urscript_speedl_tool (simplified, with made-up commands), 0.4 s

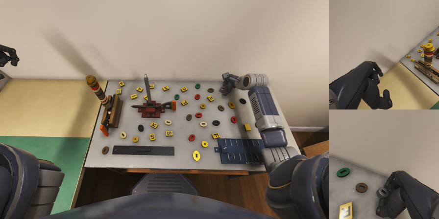R 333 632 496, -18 98 4, 22 0 98, 21, tips 17 21 106, 17 72 108, 6 44 74, -10 40 66, -22 39 60. L -491 331 327, 8 100 -1, -19 0 -98, 26, tips 16 -19 106, 17 -75 108, 6 -43 75, -10 -40 66, -22 -39 60. Base. Head 1 60. Camera 1414, 0 87 50, 100 0 0

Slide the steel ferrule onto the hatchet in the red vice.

right: speedl(in_tool([-0.002, 0.000, 0.017, 0.00, 0.00, 0.00]), a=5)
right: rq_move(201)
right: set_thumb([0.001, 0.005, -0.001])
right: set_index([0.002, -0.006, -0.001])
right: set_middle([0.000, 0.000, 0.000])
right: set_ring([0.000, 0.000, 0.000])
right: set_little([0.000, 0.000, 0.000])
left: speedl(in_tool([0.000, 0.000, 0.000, 0.00, 0.00, 0.00]), a=5)
left: rq_move(187)
left: set_thumb([0.000, 0.000, 0.000])
left: set_index([0.000, 0.000, 0.000])
left: set_middle([0.000, 0.000, 0.000])
left: set_ring([0.000, 0.000, 0.000])
left: set_little([0.000, 0.000, 0.000])
set_base([0.000, 0.000, 0.000])
set_head([0.00, 0.00])
